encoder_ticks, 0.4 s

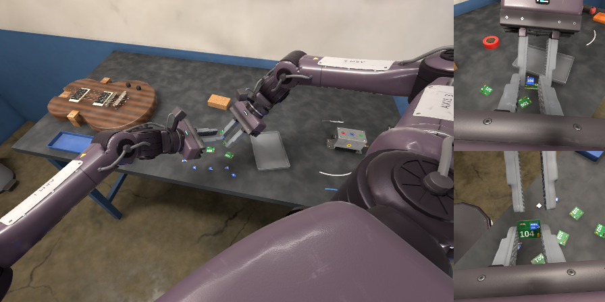R joints 89 85 -106 99 -48 36 -151, 457 -325 979, 18 68 -71, 98 -17 9, 29. L joints 66 1 -84 67 -32 17 -133, 469 -293 1007, -11 -90 -42, -98 17 -10, 23. Torso joints 788. Camera 114 -51 1491, 48 -38 -79, -63 -78 0
3059,3013,841,3171,1498,2455,326,29,2803,2060,1087,2813,1682,2236,534,23,788

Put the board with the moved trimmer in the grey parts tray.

3063,3034,844,3174,1404,2360,291,1,2809,2095,1095,2850,1673,2238,541,23,788
